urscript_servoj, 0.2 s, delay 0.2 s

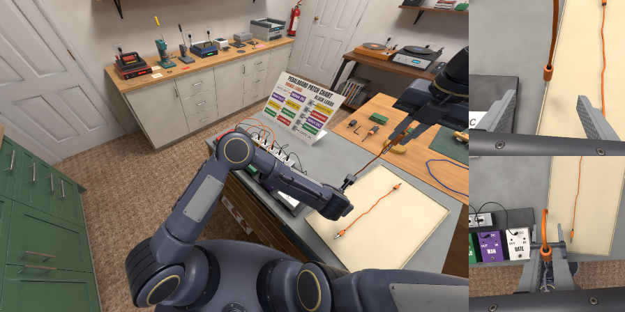R joints 3 0 7 71 -26 103 38, 377 -359 426, 10 -9 -99, -68 -74 0, 13. L joints -38 74 43 84 -106 50 83, 372 -352 107, 50 -50 -71, -71 -71 0, 75. Torso joints 578. Base. Camera 49 7 688, 64 8 -77, 12 -99 0
servoj([0.0549, -0.0049, 0.1148, 1.2462, -0.4622, 1.7945, 0.6568]) # right
rq_move(225) # right
servoj([-0.6715, 1.2901, 0.7422, 1.4631, -1.8540, 0.8798, 1.4533]) # left
rq_move(82) # left
set_torso([0.578])
set_base([0.000, 0.000, 0.0000])

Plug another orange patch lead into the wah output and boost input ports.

rq_move(255) # right
set_base([0.000, 0.000, -0.0002])
